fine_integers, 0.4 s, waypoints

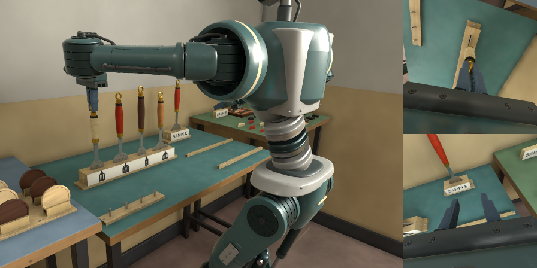R 474 -331 208, 87 -7 -50, -9 -100 0, 42. L 544 276 273, 0 0 -100, 100 4 0, 6. Base. Camera -373 782 502, 62 -72 -30, -75 -66 4
47387,-33102,20756,26790,-1199,15564,4247,54398,27596,27311,21758,22618,5,569,0,0,0

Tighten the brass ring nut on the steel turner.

47382,-33098,20752,26791,-1199,15562,4247,54363,27687,27311,22669,21710,6,0,0,22,1
